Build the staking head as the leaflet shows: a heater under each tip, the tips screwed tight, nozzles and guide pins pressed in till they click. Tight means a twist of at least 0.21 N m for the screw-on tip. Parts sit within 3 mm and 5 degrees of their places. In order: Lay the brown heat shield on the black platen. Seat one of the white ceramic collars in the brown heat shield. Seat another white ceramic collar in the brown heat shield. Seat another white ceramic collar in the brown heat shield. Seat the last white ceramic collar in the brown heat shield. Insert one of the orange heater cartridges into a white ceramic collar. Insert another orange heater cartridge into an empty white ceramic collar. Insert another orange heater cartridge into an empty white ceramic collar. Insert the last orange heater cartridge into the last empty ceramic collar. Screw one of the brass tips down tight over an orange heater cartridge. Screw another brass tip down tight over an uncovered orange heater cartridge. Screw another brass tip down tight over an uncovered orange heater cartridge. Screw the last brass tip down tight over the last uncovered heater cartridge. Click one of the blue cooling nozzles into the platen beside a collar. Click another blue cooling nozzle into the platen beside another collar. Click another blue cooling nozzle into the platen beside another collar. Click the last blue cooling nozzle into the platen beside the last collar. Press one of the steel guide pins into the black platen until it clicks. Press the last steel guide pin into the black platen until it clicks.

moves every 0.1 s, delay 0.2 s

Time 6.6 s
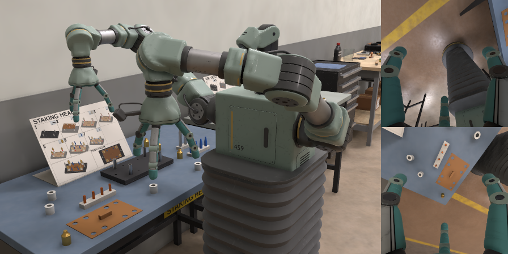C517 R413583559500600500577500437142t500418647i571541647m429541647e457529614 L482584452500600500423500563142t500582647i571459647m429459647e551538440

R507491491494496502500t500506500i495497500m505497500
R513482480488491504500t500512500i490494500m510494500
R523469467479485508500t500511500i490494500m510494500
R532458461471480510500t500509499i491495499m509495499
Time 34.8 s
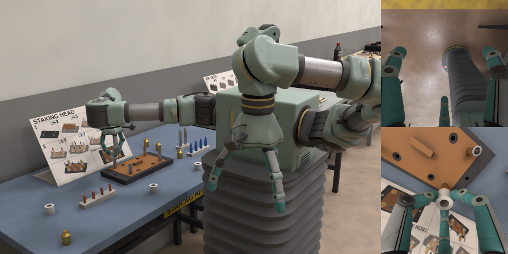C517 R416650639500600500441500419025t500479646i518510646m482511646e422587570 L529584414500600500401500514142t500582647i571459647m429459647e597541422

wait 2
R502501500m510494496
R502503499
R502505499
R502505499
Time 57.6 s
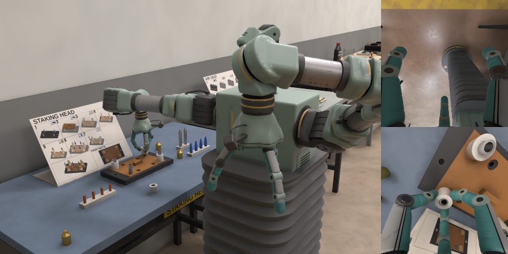C517 R444660673502600502441503419024t500479645i517509645m483509645e429584606 L529584414500600500401500514142t500582647i571459647m429459647e597541423

Rt500499500i501500500m499500500
Rt500498500i502501500m498501500
Rt500498500i502501500m498501500
hold
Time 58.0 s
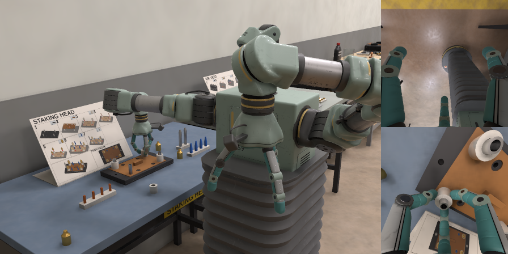C517 R443662673502600502441503419028t500476646i518510645m482510646e429585606 L529584414500600500401500514142t500582647i571459647m429459647e597541423

hold
Ri502501500m498501500
Rt500499500i503502500m497502500
Rt500498501i503502501m497502501
Rm497502501
hold
Rt500499500
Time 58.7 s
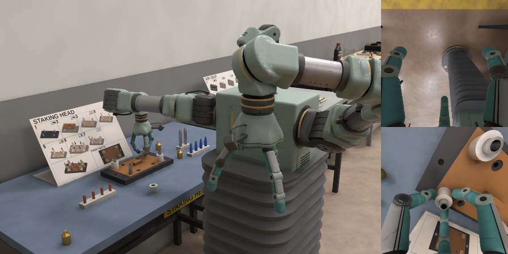C517 R443662673502600502441503419036t500474646i522513646m478513646e429585606 L529584414500600500401500514142t500582647i571459647m429459647e597541423

Ri501501500
hold
R502491500t500497500i503502500m497502500
R502477499
R501465492
R498460479
R496466460
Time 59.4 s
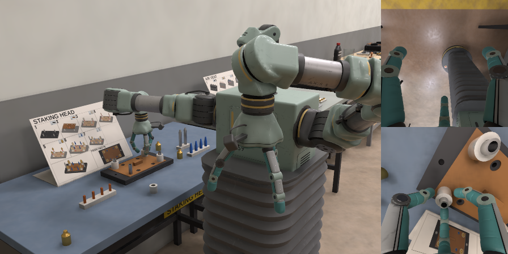C517 R444659673502600502441503419043t500470647i526515646m474515647e429583605 L529584414500600500401500514142t500582647i571459647m429459647e597541423

R493476441
R492487427
R491496420499500500500
R492501418
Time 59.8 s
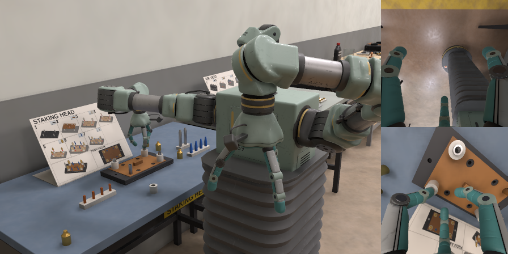C517 R442649659501600503441503419045t500470647i526515646m474515647e424579588 L529584414500600500401500514142t500582647i571459647m429459647e597541423

R492503418
R492504418
R492504418498500500500
R492504417
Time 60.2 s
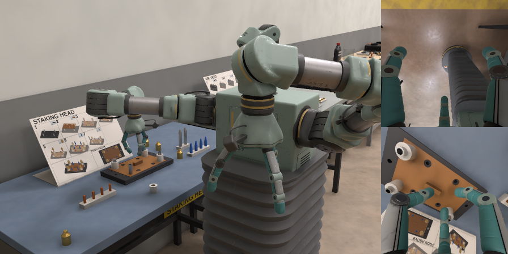C517 R440649636501600503441503419045t500470647i526515646m474515647e423578568 L529584414500600500401500514142t500582647i571459647m429459647e597541423

R491504417498500501500
R492504419
R492504421
R494506432
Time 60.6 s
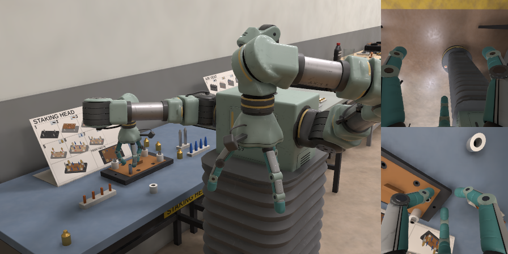C517 R438650608501600501441502419045t500470647i526515646m474515647e428580540 L529584414500600500401500514142t500582647i571459647m429459647e597541423

R496510449
R498511469
R499508485
hold
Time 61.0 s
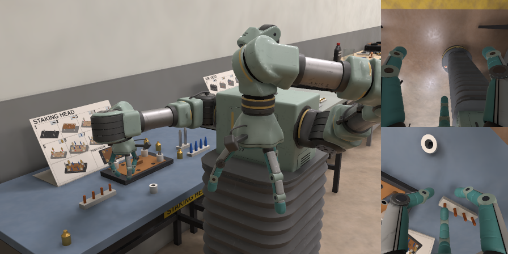C517 R436653585500600501441501419045t500470647i526515646m474515647e441584516 L529584413500600500401500514142t500582647i571459647m429459647e597541423

hold
hold
hold
R501499501
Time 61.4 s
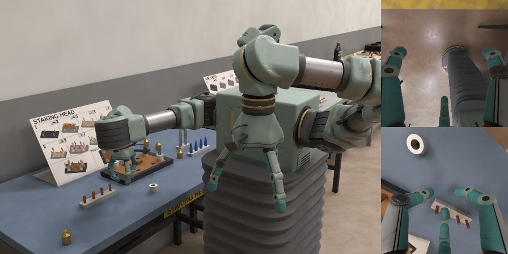C517 R436655581501600501441501419045t500470647i526515646m474515647e443586512 L529584414500600500401500514142t500582647i571459647m429459647e597541423

hold
R500499502
hold
R500499502
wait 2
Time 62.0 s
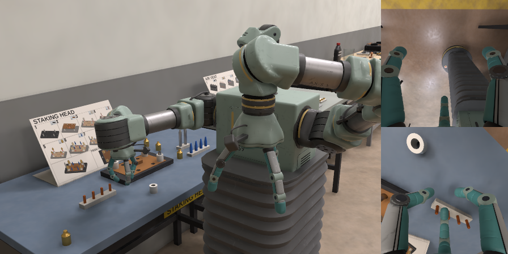C517 R436655581501600501441501419045t500470647i526515646m474515647e443586512 L529584414500600500401500514142t500582647i571459647m429459647e597541423

hold
B496500500
B486500500
B471499500
B457499500
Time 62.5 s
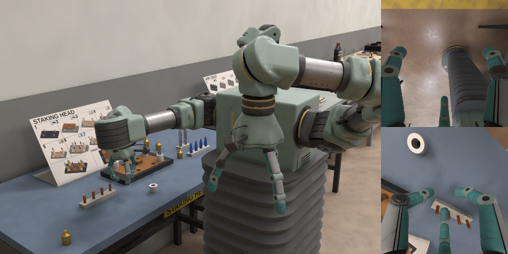C517 R436655581501600501441501419045t500470647i526515646m474515647e443586513 L529584414500600500401500514142t500582647i571459647m429459647e598541423

B446499500
B441499499
B441499499
B447500500
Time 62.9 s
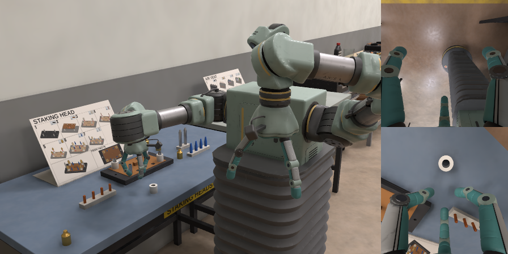C517 R451655600500600500441500419045t500470647i526515646m474515647e457586532 L544583433500600500401500515142t500582647i571459647m429459647e613540441

B456500500
B469499500
B485499500
hold
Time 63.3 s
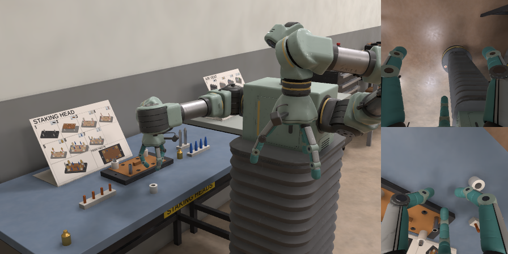C517 R462655614500600500441500419045t500470647i526515646m474515647e468587543 L555584447500600500401500515142t500582647i571459647m429459647e622541454

hold
hold
hold
hold
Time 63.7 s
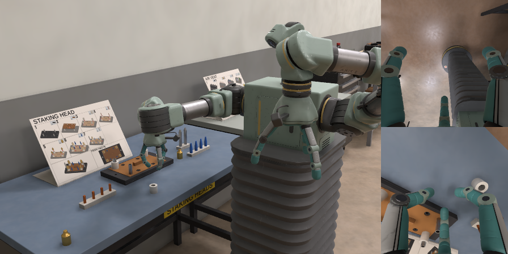C517 R462655614501600501441501419045t500470647i526515646m474515647e471587546 L555585447500600500401500515142t500582647i571459647m429459647e624541457

hold
hold
hold
R498500487 L500500499
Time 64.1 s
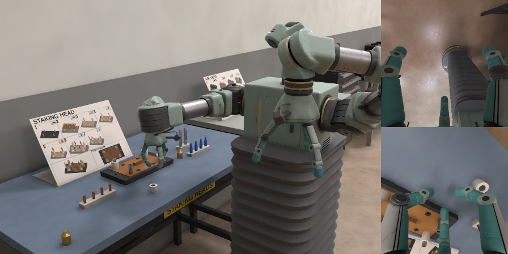C517 R463655616500600500441501419045t500470647i526515646m474515647e470586547 L556584448500600500401500515142t500582647i571459647m429459647e625541457

R497500475
R496501459
R495502448
R494505448
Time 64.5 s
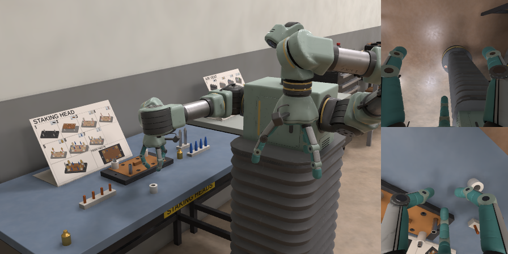C517 R462655609501600501441501419045t500470647i526515646m474515647e475587541 L556584448500600500401500515142t500582647i571459647m429459647e625541457

R495508455499500501500 L501499501
R496514470
R498518484
R499514495
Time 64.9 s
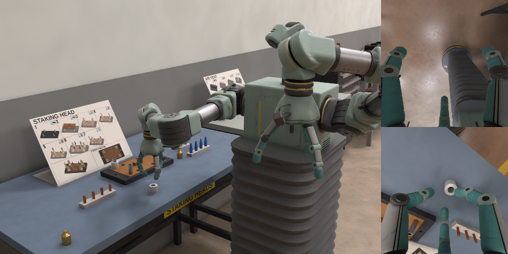C517 R461658593500600501441500419045t500470647i526515646m474515647e489592530 L556584448500600500401500515142t500582647i571459647m429459647e625541457

R500508500
hold
hold
hold
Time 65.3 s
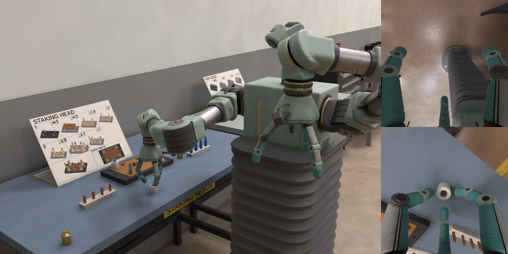C517 R461662591500600500441500419045t500470647i526515646m474515647e491596529 L556584448500600500401500515142t500582647i571459647m429459647e625541457

R501507501
R502515502
R502520502e504518500
R501518502
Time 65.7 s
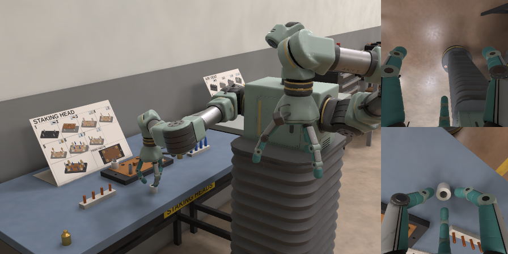C517 R461664591500600500441500419045t500470647i526515646m474515647e491598529 L556584448500600500401500515142t500582647i571459647m429459647e625541457

R501511501
R501505501
R501501501
Rt500504500i497498500m504498500
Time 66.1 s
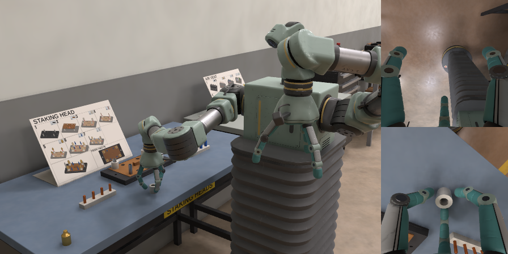C517 R461669592500600500441500419045t500470647i526515646m474515647e491602530 L556584448500600500401500515142t500582647i571459647m429459647e625541457

Rt500505500i492495500m509495500
Rt500505500i496498500m504498500
Rt500505500i496498500m504497500
Rt500505500i497498500m503498500
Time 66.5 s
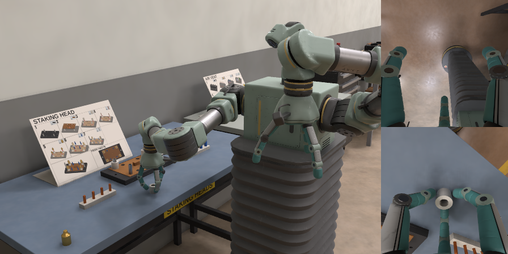C517 R461669592500600500441500419035t500474647i522512646m479512647e491602530 L556584448500600500401500515142t500582647i571459647m429459647e625541457

Rt500503499i495497498m505497498
Rt500509496i488493494m513493494
Rt500511495i486492493m515491492
Rt500511495i486492493m515492492
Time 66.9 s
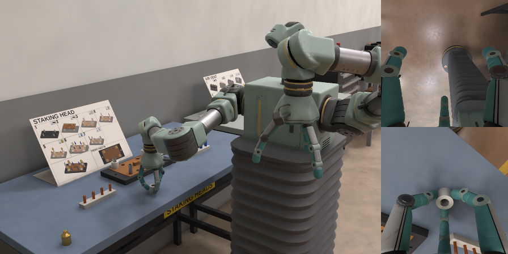C517 R461669592500600500441500419028t500478646i519511646m481511646e491602530 L556584448500600500401500515142t500582647i571459647m429459647e625541457

Rm514492493
Rt500509496
Rm513493494
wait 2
R499487503
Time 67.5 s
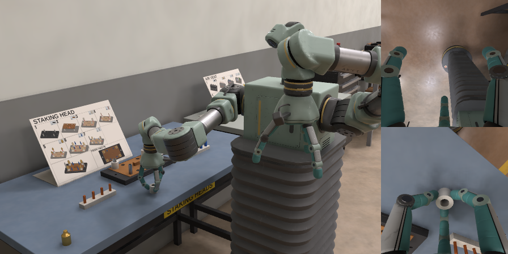C517 R461669592500600500441500419025t500479646i518510645m482510646e491602530 L556584448500600500401500515142t500582647i571459647m429459647e625541457

R495475508
R486464520
R476462533
R466464545
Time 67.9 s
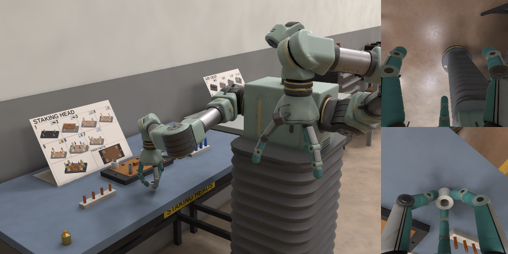C517 R459663594500600500441500419025t500479646i518510645m482510646e488596531 L556584448500600500401500515142t500582647i571459647m429459647e625541457

R461468552
R459470556
R459472555501499500500e461478551
R465478548e469484546
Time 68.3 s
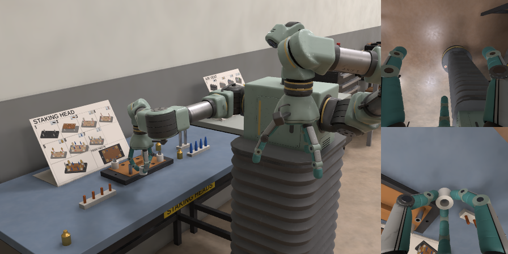C517 R448653606500600500441500419025t500479646i518510645m482510646e476588540 L556584448500600500401500515142t500582647i571459647m429459647e625541457

R472486538e478489536
R483500525e486504524
R491508514e493511512
R497510506
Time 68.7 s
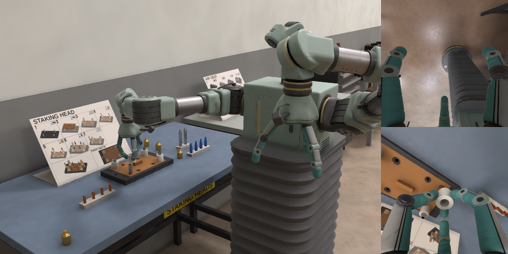C517 R436647622501600500442501419025t500479646i518510645m482510646e463582558 L556584448500600500401500515142t500582647i571459647m429459647e625541457

hold
hold
hold
hold
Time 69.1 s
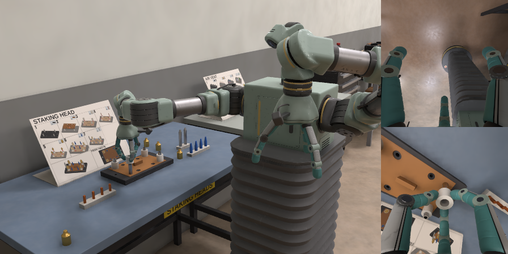C517 R434650623500600501442501419025t500479646i518510645m482510646e462584559 L556584448500600500401500515142t500582647i571459647m429459647e624541457

hold
hold
R501498499
R502498499
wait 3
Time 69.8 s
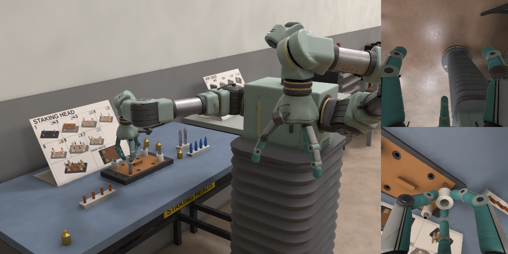C517 R434650623500600501442501419025t500479646i518510645m482510646e462584559 L556584448500600500401500515142t500582647i571459647m429459647e624541457

R501499500
R501501500
R501503500
R501505500
R501506500
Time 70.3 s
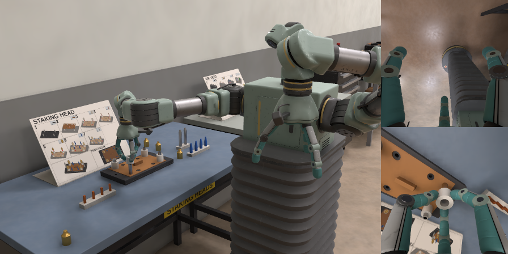C517 R435651623500600501442501419025t500479646i518510645m482510646e462585559 L556584448500600500401500515142t500582647i571459647m429459647e624541457

R501506500
R501505501
R501504501
hold
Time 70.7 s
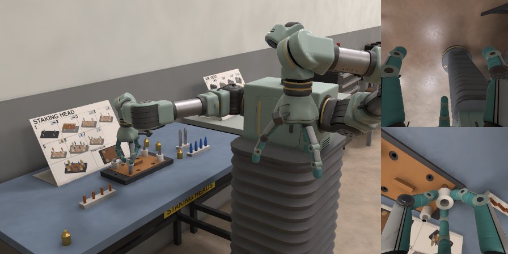C517 R435653623500600501442501419025t500479646i518510645m482510646e462587559 L556584448500600500401500515142t500582647i571459647m429459647e624541457

hold
hold
R501506500
R501513500
R501518500t500510496i486492493m514493493
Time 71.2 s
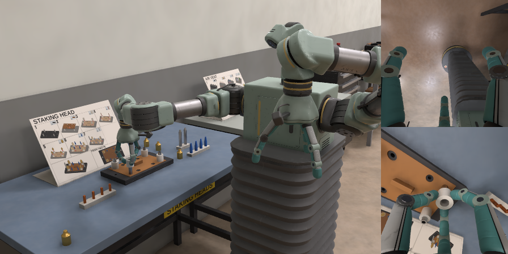C517 R435654623500600501442501419025t500479646i518510645m482510646e462588559 L556584448500600500401500515142t500582647i571459647m429459647e624541457

R501519500
R501515500
R502511500t500508497i490494495m511495495
Rt500503499i496498499m504498499
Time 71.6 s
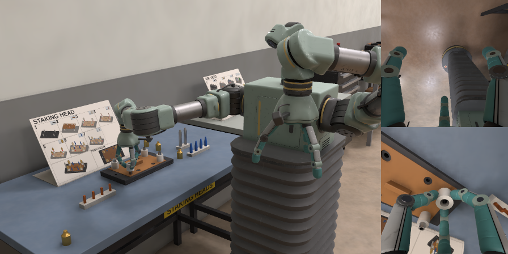C517 R434659623500600501442501419025t500479646i518510645m482510646e462592559 L556584448500600500401500515142t500582647i571459647m429459647e624541457

Rt500499500i501500500m499500500
Rt500498500i502501500m498501500
R501499501t500497500i503502500m498502500
Rm498502500
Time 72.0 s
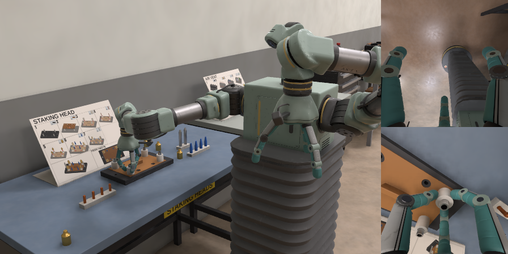C517 R435662623500600501442500419027t500478646i519510646m481510646e462595559 L556584448500600500401500515142t500582647i571459647m429459647e624541457

hold
Rt500499500i502501500m498501500
Rt500498500i502501500m498501500
Rm498501500
hold
Ri501501500m499501500
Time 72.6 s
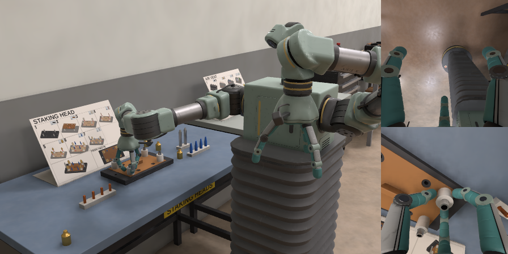C517 R435662623500600501442501419036t500474646i523513646m477513646e462595559 L556584448500600500401500515142t500582647i571459647m429459647e624541457

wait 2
R501486500t500496500i503502500m497502500
R500474498t500503500i497499500m503498500
R497467491t500505500i493496500
R492469480t500509500i492495500
R484478464499501500500t500504500i497498500m504498500
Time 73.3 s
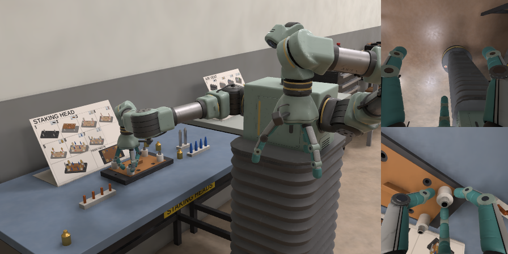C517 R434658622500600501442501419038t500473646i524514646m477513646e462590558 L556584448500600500401500515142t500582647i571459647m429459647e624541457

R476487449t500504500i497498500m504498500
R471495439m504498500e522505467
R470500436t500504498i494497497m506497497e521510471
R473503442t500500501i499500500m502499500e518513477
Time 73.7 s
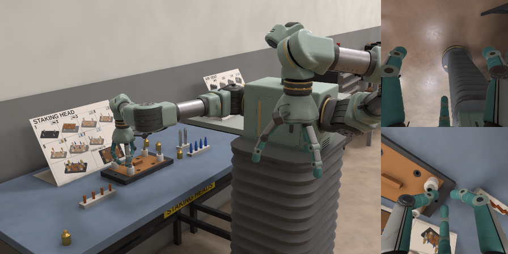C517 R430651613500600500441500419026t500480646i518510646m481511646e466587553 L556584448500600500401500515142t500582647i571459647m429459647e624541457

R478507452t500504499i494497498m506496498e514513483
R486514468t500509496i489494494m511493494e509517490
R492518482t500499500i502501501m498501501
R497514493t500495502
